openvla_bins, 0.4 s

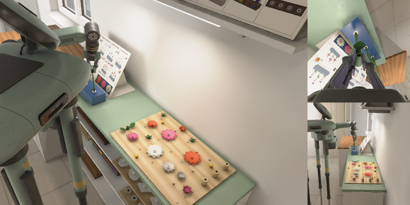R -335 -189 1339, -20 57 80, -98 -5 -21, 15. Base. Camera 878, 7 -80 -59

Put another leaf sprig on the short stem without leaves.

126 146 142 128 128 128 0 128 128 128
